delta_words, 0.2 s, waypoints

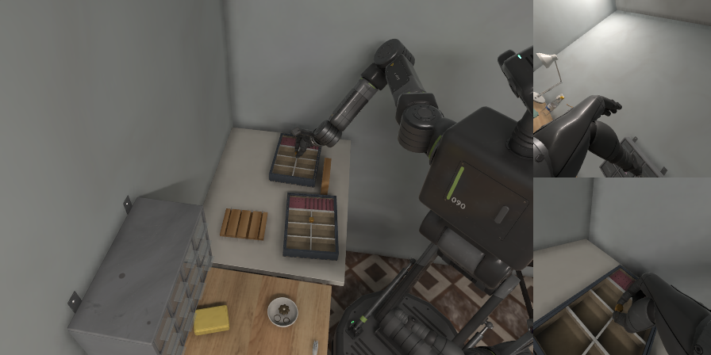R 114 1024 1127, -30 95 1, -12 -5 99, 3, tips 16 34 124, 16 59 126, 7 45 63, -10 42 56, -22 42 51. L 189 596 241, -85 -15 50, 42 36 83, 96, tips 15 12 123, 21 -106 124, 4 -106 125, -13 -107 122, -28 -104 102. Camera 1075, 0 72 70, 100 0 0

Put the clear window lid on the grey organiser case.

R down 1 tipleft 1 close 3t502514495i502486494m500500500r501500500l500500500 L right 0 tipaway 0
